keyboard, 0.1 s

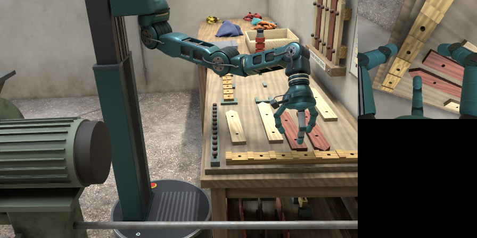R 328 518 962, 0 100 0, 10 0 99, 75, tips 0 -46 153, 40 23 152, -39 23 152. Base. Camera 1401, -4 42 91, 100 9 0

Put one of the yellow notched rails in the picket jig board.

> f7
